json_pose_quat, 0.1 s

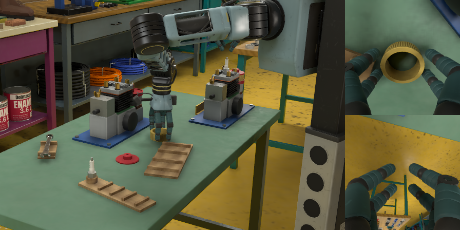R 548 -247 220, 16 -25 -96, 84 54 0, 19, tips 19 -18 131, 19 17 131, -19 17 131, -19 -17 131. L 382 263 23, 0 0 -100, 86 -50 0, 66, tips 18 41 131, 19 -41 131, -19 -40 131, -19 41 131. Base. Camera -837 1414 648, 67 -67 -32, -69 -72 3
{"right": {"position": [0.548, -0.247, 0.220], "rotation": [0.131, 0.475, 0.867, -0.073], "gripper": 0.019, "thumb": [0.019, -0.018, 0.131], "index": [0.019, 0.017, 0.131], "middle": [-0.019, 0.017, 0.131], "ring": [-0.019, -0.017, 0.131]}, "left": {"position": [0.382, 0.263, 0.023], "rotation": [0.000, 0.867, 0.498, 0.002], "gripper": 0.066, "thumb": [0.018, 0.041, 0.131], "index": [0.019, -0.041, 0.131], "middle": [-0.019, -0.040, 0.131], "ring": [-0.019, 0.041, 0.131]}, "base": [0.000, 0.000, 0.000]}

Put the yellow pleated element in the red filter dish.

{"right": {"gripper": 0.018}, "left": {"position": [0.382, 0.263, 0.022], "gripper": 0.064, "thumb": [0.018, 0.036, 0.131], "index": [0.019, -0.038, 0.131], "middle": [-0.019, -0.036, 0.131], "ring": [-0.019, 0.038, 0.131]}}
